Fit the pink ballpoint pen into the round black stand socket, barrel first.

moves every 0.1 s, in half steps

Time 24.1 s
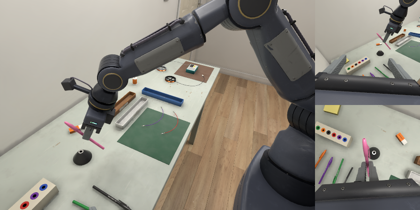C537 R454604345456590496490500599007e547512355 L467579277446528580584524548110e533494218

R471478522492466541500
R471482520490464543500
R473488516488464541500
R478496513484464540500
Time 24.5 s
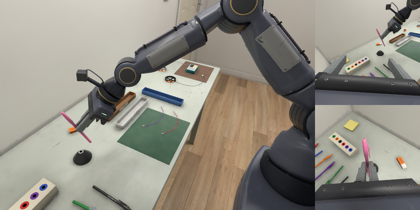C537 R447601349435572476464500593007e551517375 L467579277446528580584524548110e533494218

R482504510482464540500
R484508512480466540500
R489510508479470533500
R495514507480474525500
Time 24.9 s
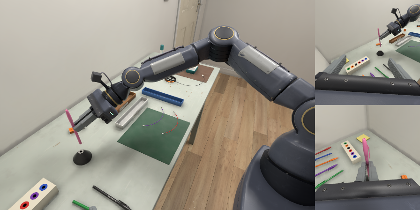C537 R444603350428549451443500582007e557547401 L467579277446528579584524548110e533494218

R499522504488484516500
R502528500
R503522496
R502516498
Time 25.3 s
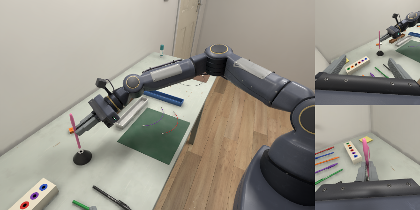C537 R444608351429544445439500579007e559562405 L467579277446528579584524548110e533494218

R502508500
hold
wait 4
R500498498
hold
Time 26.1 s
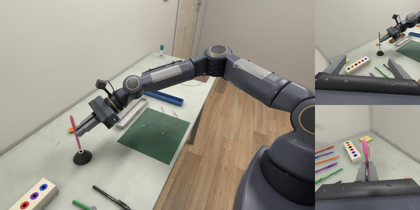C537 R444609351429544445439500579007e558563405 L467579277446528579584524548110e533494218

hold
hold
R502500500
R502504502
R502506502
